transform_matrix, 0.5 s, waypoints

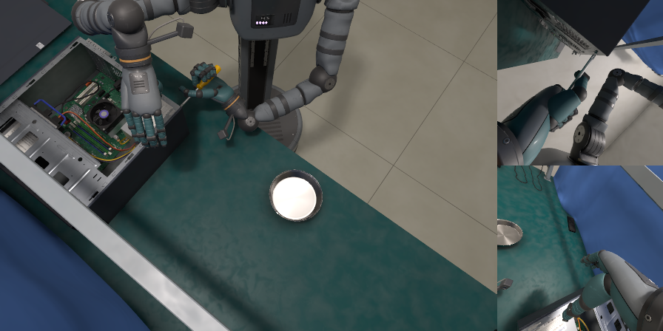R 403 -305 307, 0 0 -100, 100 0 0, 96, tips 15 -12 123, 21 106 124, 4 106 125, -13 107 122, -28 104 102. L 185 -213 206, -44 -16 88, 48 79 38, 0, tips 67 -89 58, 21 -41 64, 5 -39 64, -7 -33 64, -14 -30 60. Camera 807 -176 1034, -35 7 -93, 13 99 2
right matrix: -0.001 1.000 -0.003 0.403 1.000 0.001 0.003 -0.305 0.003 -0.003 -1.000 0.307; gripper: 0.096; thumb: 0.015 -0.012 0.123; index: 0.021 0.106 0.124; middle: 0.004 0.106 0.125; ring: -0.013 0.107 0.122; little: -0.028 0.104 0.102
left matrix: 0.758 0.481 -0.440 0.185 -0.594 0.789 -0.160 -0.213 0.270 0.382 0.884 0.206; gripper: 0.000; thumb: 0.067 -0.089 0.058; index: 0.021 -0.041 0.064; middle: 0.005 -0.039 0.064; ring: -0.007 -0.033 0.064; little: -0.014 -0.030 0.060

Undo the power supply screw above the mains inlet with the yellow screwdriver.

right matrix: 0.000 1.000 -0.003 0.403 1.000 0.000 0.003 -0.304 0.003 -0.003 -1.000 0.308
left matrix: 0.617 0.212 -0.758 0.159 -0.734 0.501 -0.458 -0.231 0.282 0.839 0.465 0.180; thumb: 0.063 -0.092 0.057; index: 0.021 -0.041 0.063; middle: 0.006 -0.040 0.064; ring: -0.010 -0.035 0.060; little: -0.011 -0.030 0.060
